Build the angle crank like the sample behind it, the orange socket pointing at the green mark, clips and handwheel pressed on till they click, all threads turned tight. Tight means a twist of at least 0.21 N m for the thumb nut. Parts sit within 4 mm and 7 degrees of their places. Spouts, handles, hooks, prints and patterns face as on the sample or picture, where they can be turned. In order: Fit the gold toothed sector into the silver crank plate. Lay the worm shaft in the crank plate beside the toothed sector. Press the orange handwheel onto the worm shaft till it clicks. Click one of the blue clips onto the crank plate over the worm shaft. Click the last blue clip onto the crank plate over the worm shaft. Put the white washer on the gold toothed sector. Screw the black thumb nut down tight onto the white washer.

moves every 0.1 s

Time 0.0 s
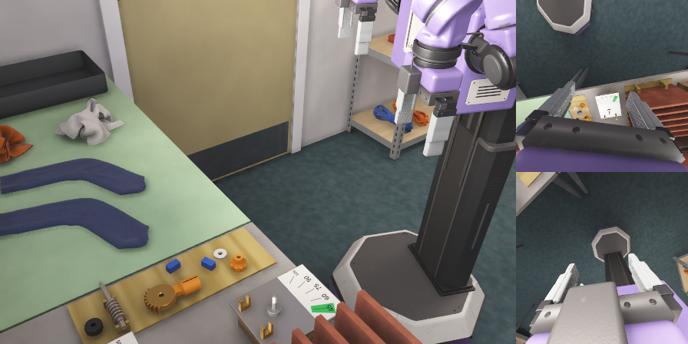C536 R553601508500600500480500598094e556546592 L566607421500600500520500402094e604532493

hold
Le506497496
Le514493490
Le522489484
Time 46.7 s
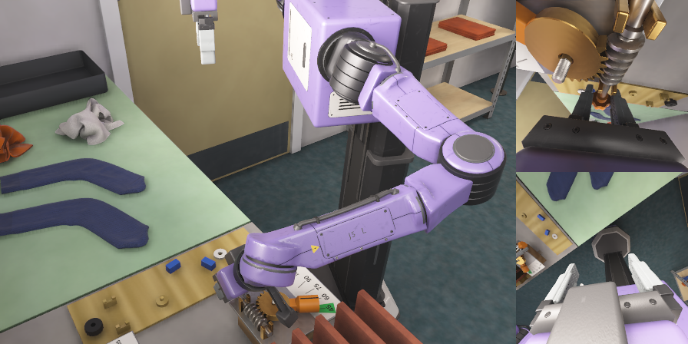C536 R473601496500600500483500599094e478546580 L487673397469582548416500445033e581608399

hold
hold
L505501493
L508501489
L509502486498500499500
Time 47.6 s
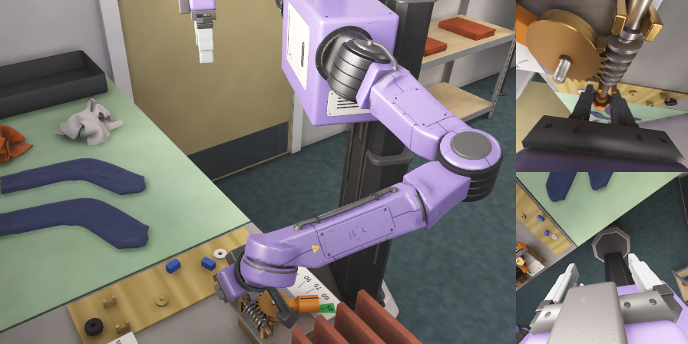C536 R472601498500600499483501599094e478546580 L487672397468582548416500446033e581608400

L505502493499499499500
L504502494
L504501494
hold
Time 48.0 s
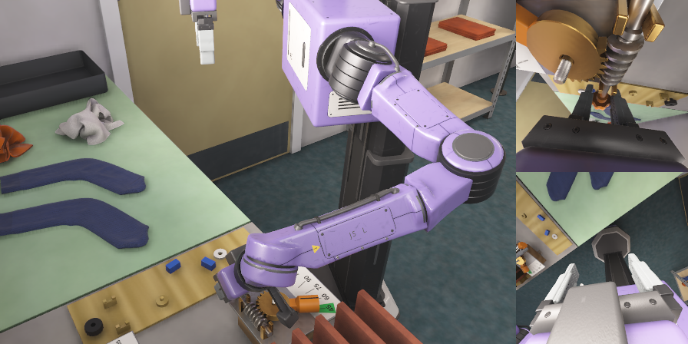C536 R472601496500600500483500599094e478547580 L487672397469582548416500446033e581608400

R502499499 L504501494
hold
hold
L501501499
L499501502500499500500
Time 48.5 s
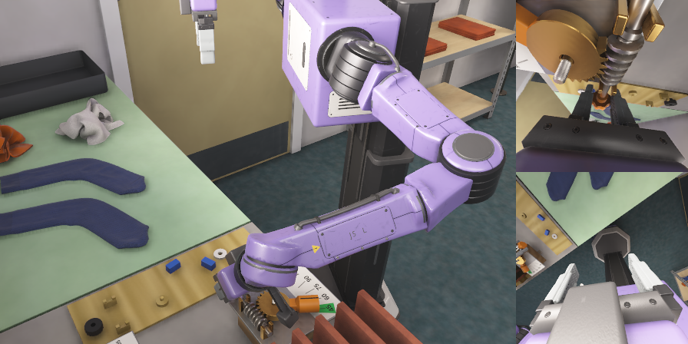C536 R472601496500600500483500599094e478546580 L487672397469582548416500445033e581608399

L498500503
hold
hold
L499500503
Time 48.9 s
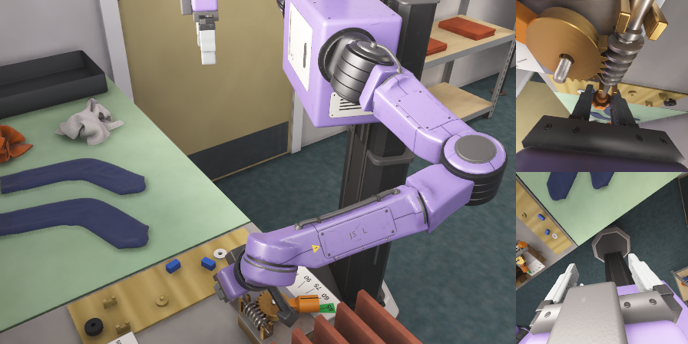C536 R473601496500600500483500599094e478546580 L487672397468582547417500445033e581608399

hold
R500500501
L499500503500500500513
hold
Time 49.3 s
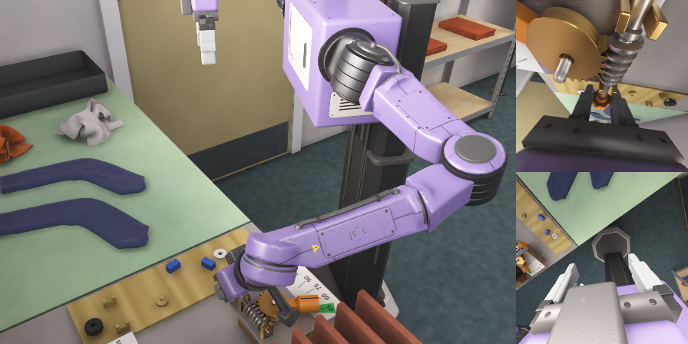C536 R473601496500600500483500599094e478546580 L487672398468582548417500445041e581608399

R499500501
L500500500
hold
hold
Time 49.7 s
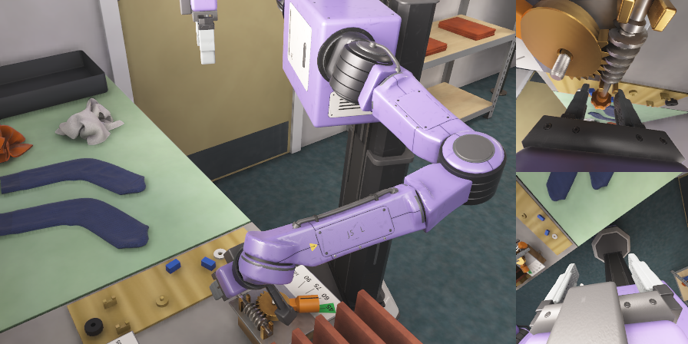C536 R473601496500600500483500599094e478546580 L486673398468582548417500445046e581608399

hold
hold
L501494500499503499500
L501487500497507499500
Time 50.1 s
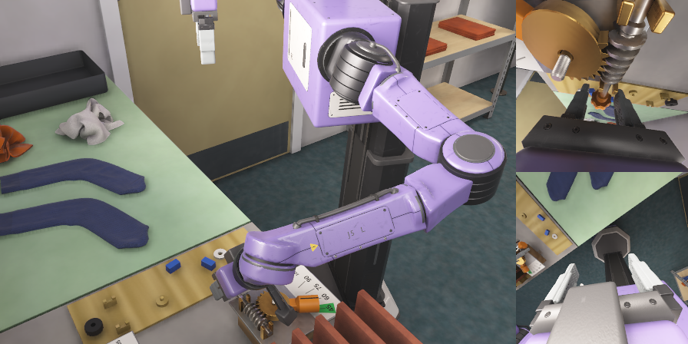C536 R473601496500600500483500599094e478546580 L486672398469582548416500445046e581608399

L502477500495513497500
L502470500492517496500
L502468503491520496500
L500470506490521496496
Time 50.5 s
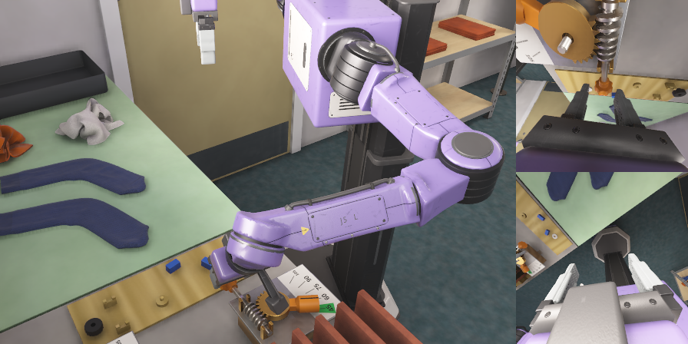C536 R473601496500600500483500599094e478546580 L487664398479586546409499459046e578606398

L496478514489522497500
L492487521489522498500
L488495528489522499500
R500500500 L486499532489522499500
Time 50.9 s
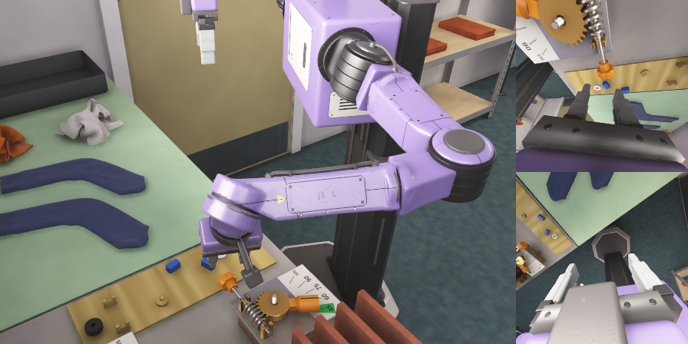C536 R473601496500600500483500599094e478546580 L485659403491592539402498482042e573604396

L485501534488522500500
L484502534488522500500
L485503533488522500500
L485505532489521500500
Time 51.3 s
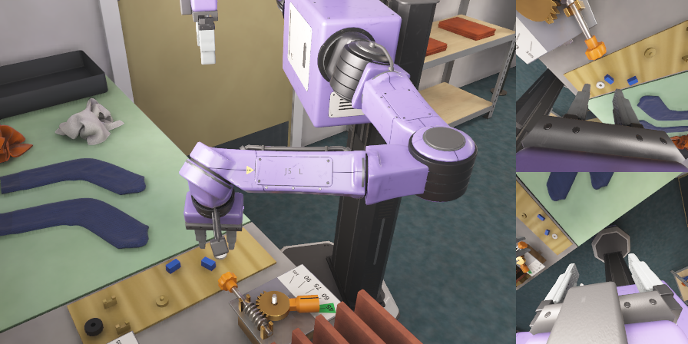C536 R473601496500600500483500599094e478546580 L481660414499596528400498506042e565601393

L486508529489521501500
L487511526489521502500
L489516521489522502500
L492521516489522503500
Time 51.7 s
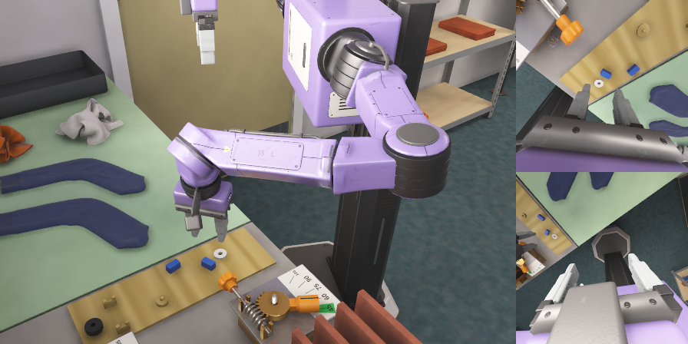C536 R473601496500600500483500599094e478546580 L476663422503599515404499529042e555599392

L494527509490522503500
L497532504490521504500
L498531500492518504500
L499526499493515504500
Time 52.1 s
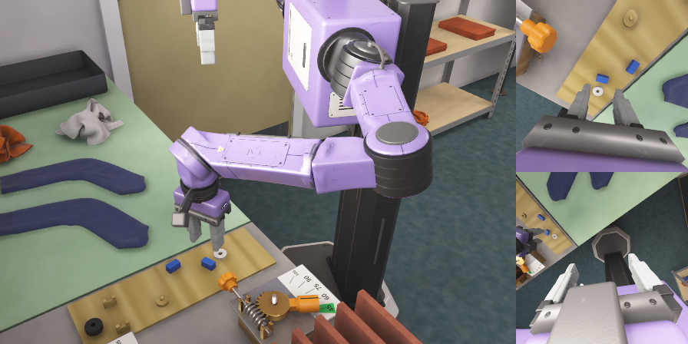C536 R473601496500600500483500599094e478546580 L475672425502600504414500550042e550598392

L500516499
hold
hold
hold
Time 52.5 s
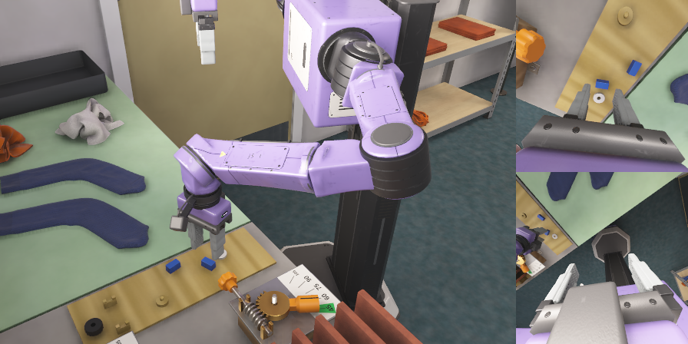C536 R473601496500600500483500599094e478546580 L475676424500600500418500557042e549599392

hold
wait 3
L500506500
L500513500
L500520499
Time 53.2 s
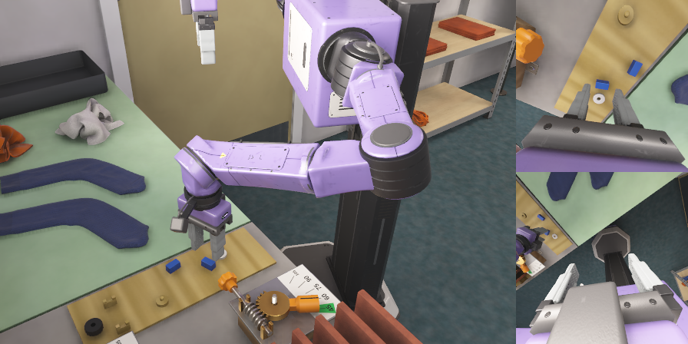C536 R473601496500600500483500599094e478546580 L475677424500600500418500557042e549599392

L499523499
L500522499
L500519500
L500513500
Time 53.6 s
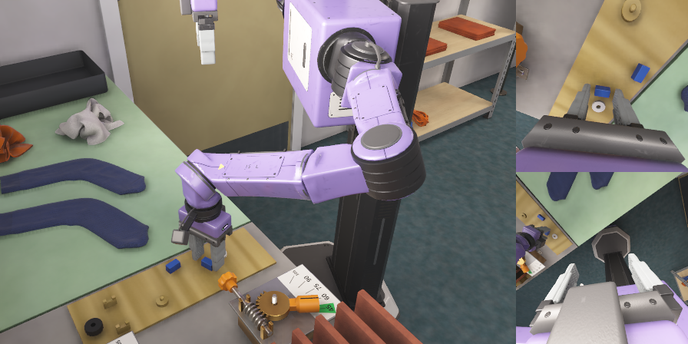C536 R473601496500600500483500599094e478546580 L475684424500600500418500557042e547599392

hold
hold
L500500500500499500460
L500500500500499500460
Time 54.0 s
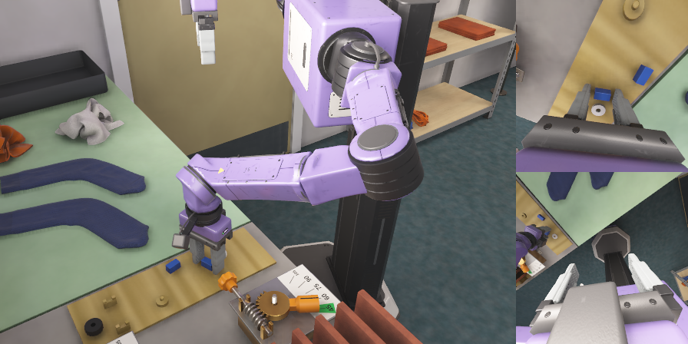C536 R473601496500600500483500599094e478546580 L475686424500600500418500557028e546599392

L500500500500500500472
hold
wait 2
L500494501500498500500
L500486501500496500500
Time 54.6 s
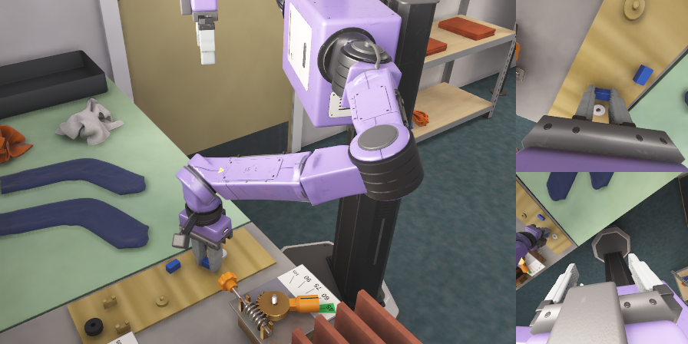C536 R473601496500600500483500599094e478546580 L475685424500600500417500556027e546599392

L500471501500492500500
L501458500500489500500
L502446497500485500500
L504442493500481500500
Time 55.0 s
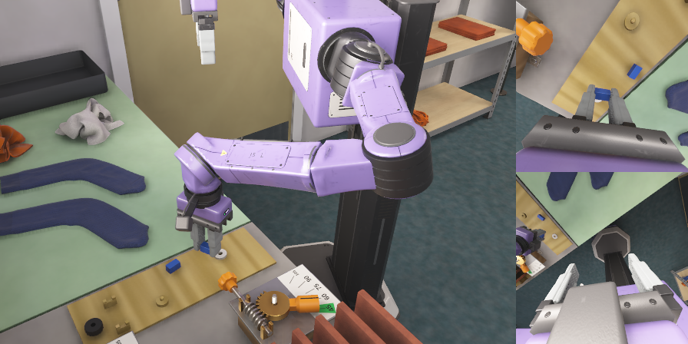C536 R473601496500600500483500599094e478547580 L475672424499600500411499545027e550599392

L509447484500478499500
L514458476500477499500
L519472467500476499500
L523483461500476499500
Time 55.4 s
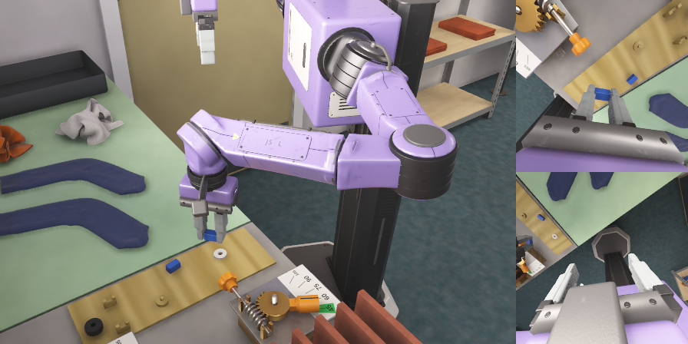C536 R473601496500600500483500599094e478547580 L478660418500600500403500525027e558600392

L525491455500475499500e535510507
L527496453500475500500e535508509
L527499452500475500500
L528500451499476500500
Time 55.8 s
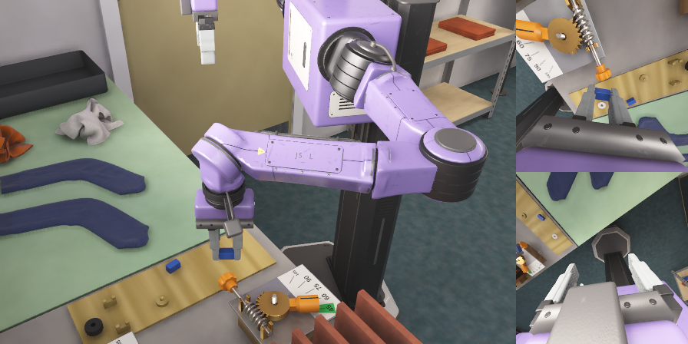C536 R473601496500600500483500599094e478546580 L487658402499600501400500495027e570603395

L528500451499476499500
L528500451499476499500
L528500451500475499500
L528501452500475500500
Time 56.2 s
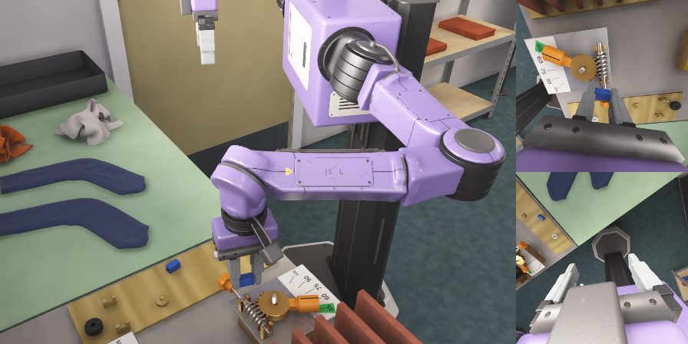C536 R473601496500600500483500599094e478546580 L496658386500600500405500469027e578605398

L526503454500476500500
L524507458499477500500
L517512470499482500500
L510515483499488500500
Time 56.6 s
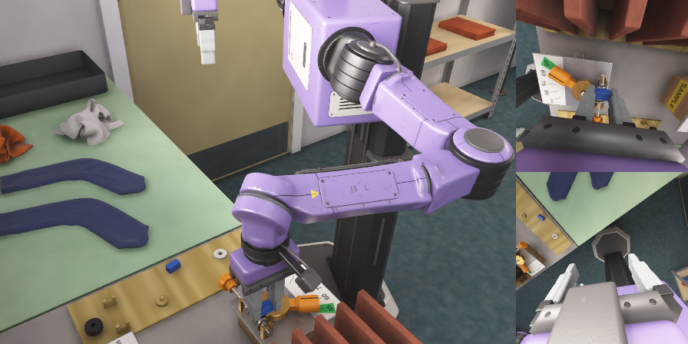C536 R473601496500600500483500599094e478546580 L502660374500600500415500448027e582606400

L504512493
hold
hold
hold
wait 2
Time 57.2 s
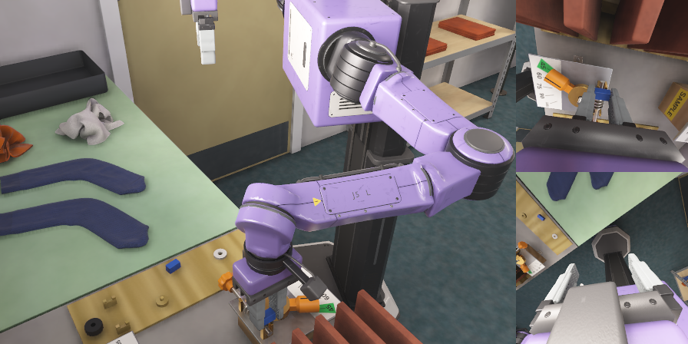C536 R473601496500600500483500599094e478546580 L503663373500600500416500445027e583606400

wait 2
L501503500
L501507499
L501510498
L501510499
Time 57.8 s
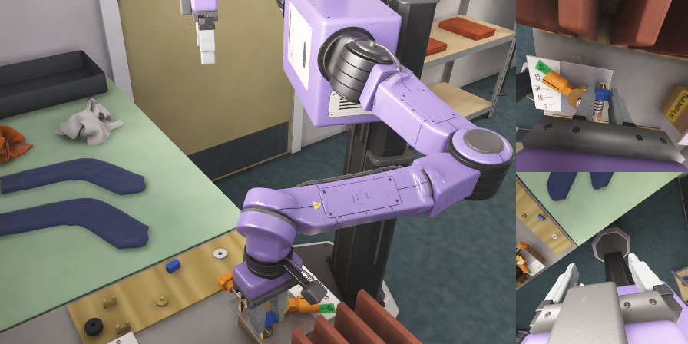C536 R473601496500600500483500599094e478546580 L503665372500600500416500445027e583606400

L501509499
L500508500
L500507500
hold
